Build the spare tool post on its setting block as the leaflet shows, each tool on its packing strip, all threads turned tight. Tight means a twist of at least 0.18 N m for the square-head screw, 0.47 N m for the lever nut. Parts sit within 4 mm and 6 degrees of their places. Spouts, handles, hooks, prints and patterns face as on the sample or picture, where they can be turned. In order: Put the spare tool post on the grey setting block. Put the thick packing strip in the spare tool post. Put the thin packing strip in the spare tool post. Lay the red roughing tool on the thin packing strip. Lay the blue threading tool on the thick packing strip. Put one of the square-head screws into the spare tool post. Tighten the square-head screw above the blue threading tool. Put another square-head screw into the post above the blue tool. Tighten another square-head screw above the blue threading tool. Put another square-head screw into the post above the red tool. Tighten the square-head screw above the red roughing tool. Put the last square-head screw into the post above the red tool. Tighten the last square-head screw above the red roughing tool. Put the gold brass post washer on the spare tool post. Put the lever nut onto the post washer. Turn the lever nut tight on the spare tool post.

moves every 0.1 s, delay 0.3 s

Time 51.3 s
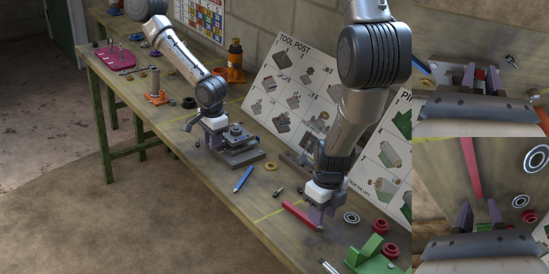C533 R569694457499600500580500560032e567574422 L505696540502600501448500586024e455603586

L499478500
L500485500
L500492501
hold
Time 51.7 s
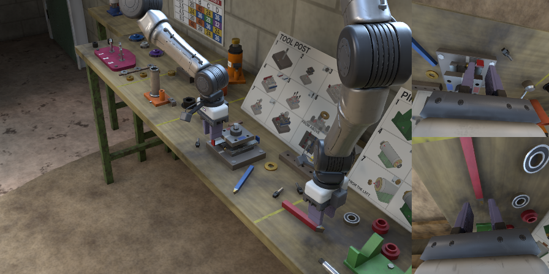C533 R569694457499600500580500560032e567574422 L505686540502600501448500586024e451601589

hold
hold
R500504500
R500509500
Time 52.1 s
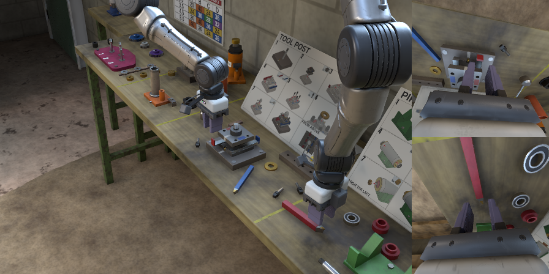C533 R569694457499600500580500560032e567574422 L504682540502600501448500586024e449600589

R499515501
R499519501
R499519501 L500500500
R500516500
